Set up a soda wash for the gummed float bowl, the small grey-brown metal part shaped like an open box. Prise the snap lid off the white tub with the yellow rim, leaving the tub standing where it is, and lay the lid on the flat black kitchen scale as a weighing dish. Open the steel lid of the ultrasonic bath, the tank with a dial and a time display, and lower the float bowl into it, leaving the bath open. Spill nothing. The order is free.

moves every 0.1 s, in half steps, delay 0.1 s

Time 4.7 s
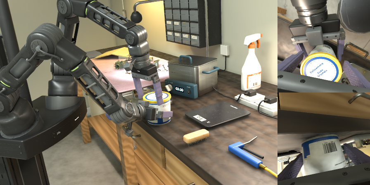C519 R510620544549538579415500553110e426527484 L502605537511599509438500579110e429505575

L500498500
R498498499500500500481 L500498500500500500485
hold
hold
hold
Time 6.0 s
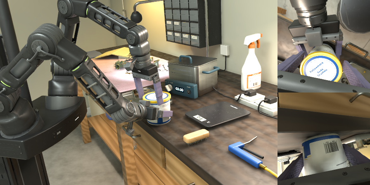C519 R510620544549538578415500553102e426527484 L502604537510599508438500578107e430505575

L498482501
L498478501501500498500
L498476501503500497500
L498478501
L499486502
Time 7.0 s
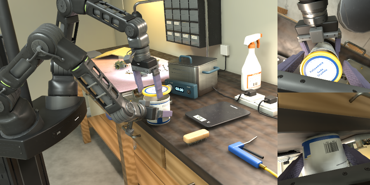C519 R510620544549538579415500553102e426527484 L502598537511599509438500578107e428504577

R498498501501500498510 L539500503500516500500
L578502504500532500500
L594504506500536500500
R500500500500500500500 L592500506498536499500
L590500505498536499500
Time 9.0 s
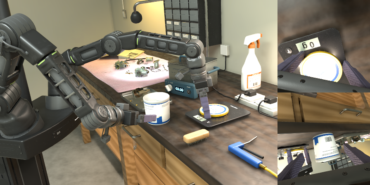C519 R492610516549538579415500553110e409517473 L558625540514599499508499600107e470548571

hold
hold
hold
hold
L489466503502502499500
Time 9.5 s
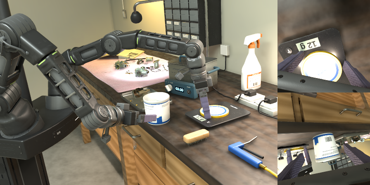C519 R492610516549538579415500553110e409517473 L558625540514599499508500600110e470548572

L479434508506506500460
L471422521511512497500
L467426536516516494500
L461428547520520495500
L459432555524522497500e451434504
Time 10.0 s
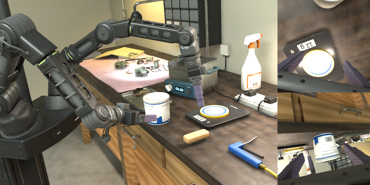C519 R492610516549538579415500553110e409517473 L553609544517598505517492598106e463533573

L460434559524524495500
L461434562525524493500
L466442567526522495500
L471450573526522495500
L475458578524522495500
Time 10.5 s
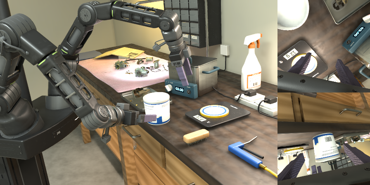C519 R492610516549538579415500553110e410517473 L543592560526594522537470588070e448514578

L478466583522520496500
L482474591520518495500
L487482594520520495500
L488486599520520495500
L489486601521518493500
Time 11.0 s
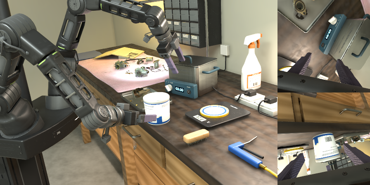C519 R492610516549538579415500553110e410517473 L537584584536587534551451571070e436504590

L489486601521518493500
L488488590520518495500
L492494556513512498500
hold
hold
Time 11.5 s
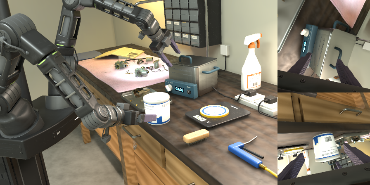C519 R492610516549538579415500553110e410517473 L535581607546579541559438552070e428500606

L498498499
hold
hold
L509514505
L521530506
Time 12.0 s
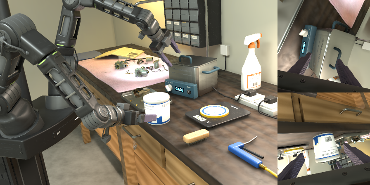C519 R492610516549538579415500553110e410517473 L536582607546579541559438552070e428500605

L524534509
L519532512
L516530515
L516524515
L515496515
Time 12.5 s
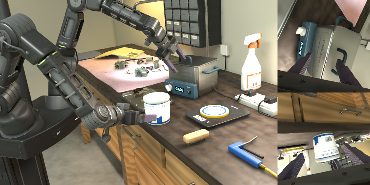C519 R492610516549538579415500553110e410517473 L542592611546579541559438552070e435503599

L513468514500502500460
L516454515501502498460
L522456519501500496460
R500500500 L522460523503500497500
L522462523503500497460
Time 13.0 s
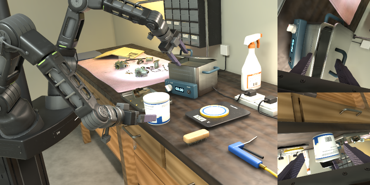C519 R492610516549538579415500553110e410517473 L547583614547578542558437551060e435503601

L522464525504500495500
L524466526504500495500
L526466526506500495500
L526468526506500495500
L529472529504500495500
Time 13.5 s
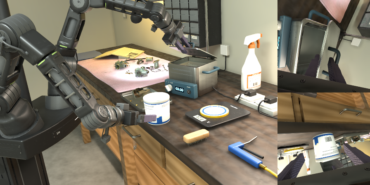C519 R492610516549538579415500553110e410517473 L553573620550574544556433549026e437504601

L532478532504500495500
L524474526504500495500
Re504498507 L515468519
L513464514503500497500
L510460509
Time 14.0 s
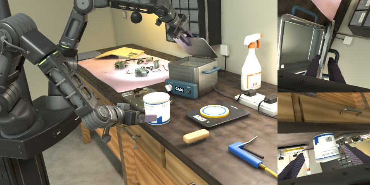C519 R492610516549538579415500553110e410516474 L560565627553571546554430547025e440506601

L507452506
L506448508501500498511
L516452517503500497500
L529458529506500493500
L543466539507498490500
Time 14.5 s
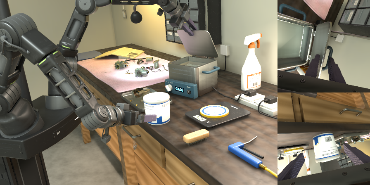C519 R492610516549538579415500553110e410516474 L565553631555569548552427545025e443507601

L549470546510500488500
L553478549510500488500
L551486546510500488500
L548494543510500488500
L542496541507500490500
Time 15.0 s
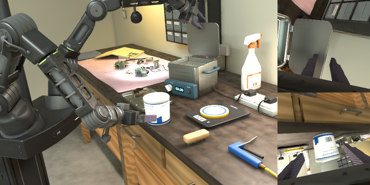C519 R492610516549538579415500553110e410516474 L578548643560560553545420540036e452514601

L526498526
hold
L499496498502502499500
hold
hold
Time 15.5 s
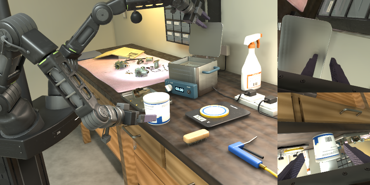C519 R492610516549538579415500553110e410516474 L583548647562556555542417537036e457518601

hold
hold
hold
L494496498
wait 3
L471478477495500503500
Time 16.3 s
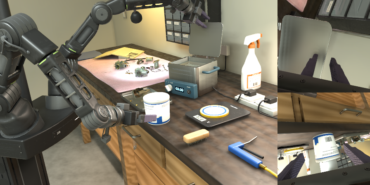C519 R492610516549538579415500553110e410516474 L583548647562556555542417537036e456518601

L444462457491500508540
L425474457490500514540
L418504468487498517540
L413530477485498516540
L409548484484500518540
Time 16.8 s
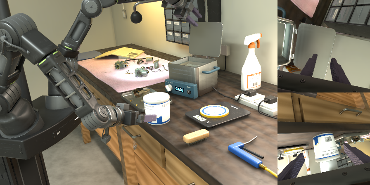C519 R492610516549538579415500553110e410516474 L569544639557565550549424543043e446509603

L406554487484500520535
L406556485482500520500
L406556485482500520500
L406556485483500522500
L408556486483498522500
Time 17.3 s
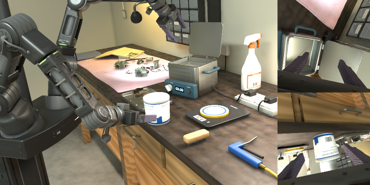C519 R492610516549538579415500553110e410517474 L544559634545580539560440553087e429502614

L410558486482500520500
L412562487484502520500
L415564486485506523500
L417566484485510523500
L419568485486514521500
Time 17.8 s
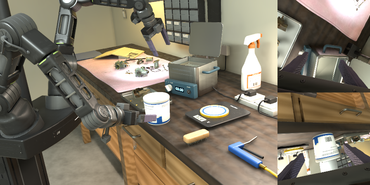C519 R492610516549538579415500553110e410517474 L521575630530592525571461559087e418502626

L421570485486516521500e476510533
L423570486485516523500e483510529
L425570485485516523500
L425570487486516521500
L423570486486516521500
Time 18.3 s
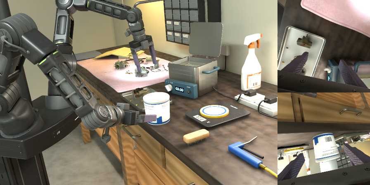C519 R492610516549538579415500553110e410517474 L500595626513599509585484551087e411504634

L429564486488514519500
L457538492492508512500
L484512497
hold
hold
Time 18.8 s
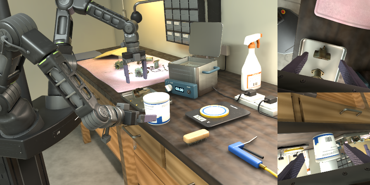C519 R492610516549538579415500553110e410517474 L486609624500600500590500543087e410505636

L500530494
L501560488500498500500
L503568490500496500500
L499560496
L498546499
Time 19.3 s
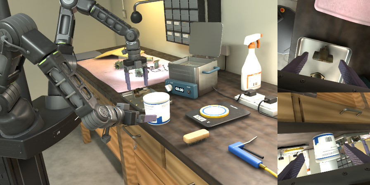C519 R492610516549538579415500553110e410517474 L487619622500600500590500544087e418503628

L498532499
L498516499
L498504499
hold
L498498499500500500462
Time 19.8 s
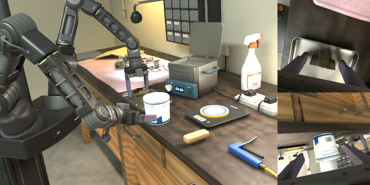C519 R492610516549538579415500553110e410516474 L487627622500600500589500545087e424502621

hold
hold
hold
hold
hold
hold
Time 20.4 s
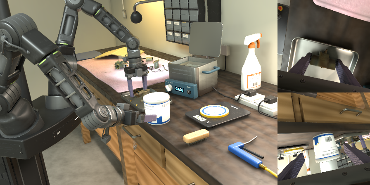C519 R492610516549538579415500553110e410517474 L487627622500600500589500545060e424502621

hold
hold
hold
L498460499
L500422500
L508406502501500496500
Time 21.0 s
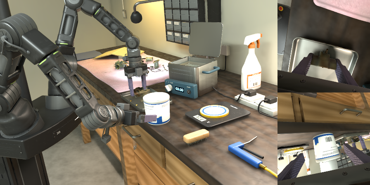C519 R492610516549538579415500553110e410517474 L487624622500600500589500545060e421502624

L516402503502498494500
L520398502502498494500
L524398505502498494500
L527404506502496494500
L536412506502496494500
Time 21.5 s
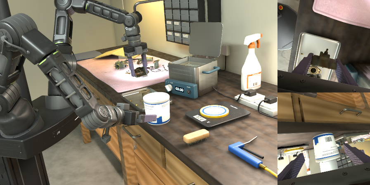C519 R492610516549538579415500553110e410517473 L492597622505600501589495546060e408506637

L552430507500498494500
L569450507500498492500
L586470511502498492500
L596486513503498490500
L602492515501496488500
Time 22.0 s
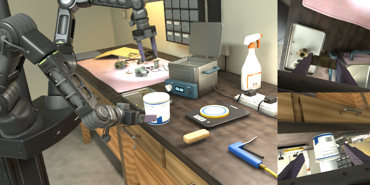C519 R492610516549538579415500553110e410517474 L509581625511599501587490548060e417502628

L603494517501496488500
L605494518501496490500
L604496516501498490500
L598502514501498490500
L588508513501496490500
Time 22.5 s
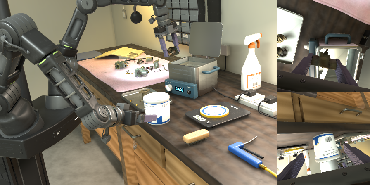C519 R492610516549538579415500553110e410516474 L538580629518598503585483550060e442507608

L568526511501498496500
L545546509499498504500
L521566506497498510500e555558497
L507574504497500512500
L500570500499500512500
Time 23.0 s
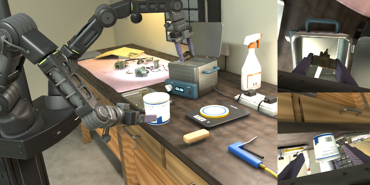C519 R492610516549538579415500553110e410516474 L554590631517599503584484552060e461523606

L498562501499500510500
L496554499497500510500
L496546499498500508500
L496536499499500504500
L498526499499500502512
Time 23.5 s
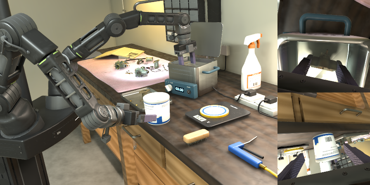C519 R492610516549538579415500553110e410516474 L555607631507600501585494552060e469534607

L498514499
hold
hold
hold
hold
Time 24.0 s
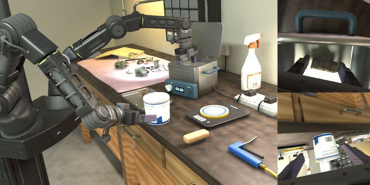C519 R492610516549538579415500553110e410516474 L555611631506600500585495552072e470536607

hold
hold
L498470499501500496500
L498444499502500492500
L496430499503500488500
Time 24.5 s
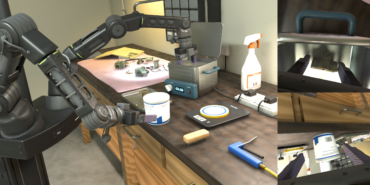C519 R492610516549538579415500553110e410517474 L555609631507600501585494552072e469534607

L494428500502500486500
L492422498503500484500
L492418498504500480500e451442490
L490414499505500476500
L484416497505500476500
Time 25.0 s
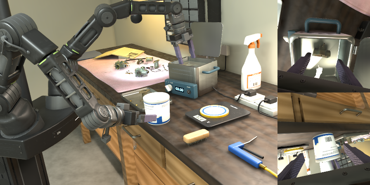C519 R492610516549538579415500553110e410517474 L554589631522598504583480552072e458519606

L482418497503500474500
L482424497503500476500
L486452498502500486500
hold
hold
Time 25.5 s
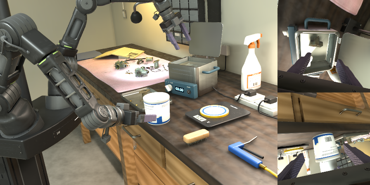C519 R492610516549538579415500553110e410517474 L550569631542591506577461551072e439506609

L498500499500500500500
hold
hold
hold
L498498499
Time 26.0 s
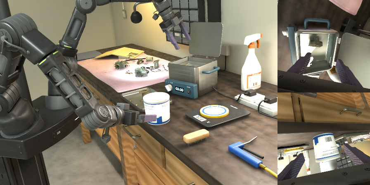C519 R492610516549538579415500553110e410517474 L550569631542591506577461551072e439505609

hold
hold
hold
hold
hold
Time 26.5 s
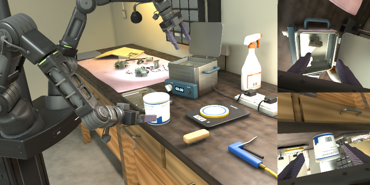C519 R492610516549538579415500553110e410517474 L550569631542591506577461551072e439506609

hold
hold
hold
hold
hold
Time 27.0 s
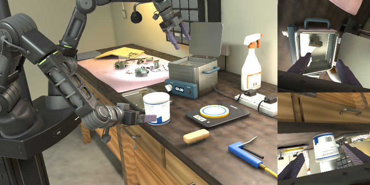C519 R492610516549538579415500553110e410517474 L550569631542591506577461551072e439506609

hold
hold
hold
hold
hold
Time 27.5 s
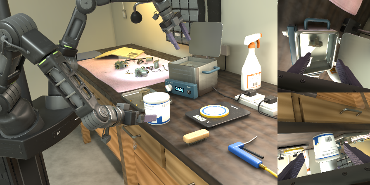C519 R492610516549538579415500553110e410517474 L550569631542591506577461551072e439506609

hold
hold
hold
hold
hold
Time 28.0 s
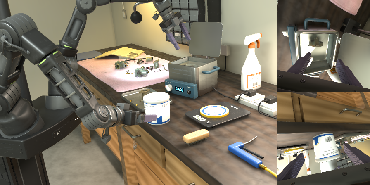C519 R492610516549538579415500553110e410517474 L550569631542591506577461551072e439506609

done
